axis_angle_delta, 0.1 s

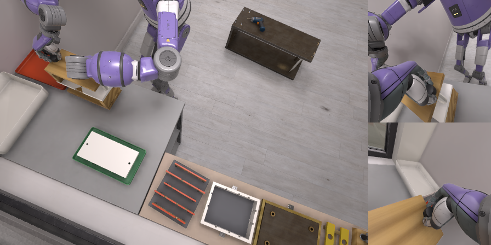R 520 -67 988, 1 0 -100, 80 -59 0, 26, tips 15 27 124, 21 67 125, 4 69 125, -13 65 122. L 440 144 988, -1 0 -100, 41 91 0, 25, tips 15 -27 125, 21 -66 125, 4 -67 126, -13 -64 122. Base. Camera 557 739 1721, -28 -22 -94, -68 73 3

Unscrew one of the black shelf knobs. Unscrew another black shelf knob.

right position: -0.1 -0.1 0.0; rotation: -0.01 0.01 1.00 26.3; gripper: 0.8; thumb: 0.2 2.0 -0.6; index: 0.0 -1.2 -0.3; middle: 0.0 -0.6 -0.2; ring: 0.0 -0.2 -0.1
left position: 0.0 0.0 -0.1; rotation: 0.01 -0.02 1.00 26.5; gripper: 0.8; thumb: 0.2 -1.4 -0.4; index: -0.1 1.1 -0.2; middle: 0.0 0.3 -0.2; ring: 0.0 0.4 -0.1
base: 0.0 0.0 0.0
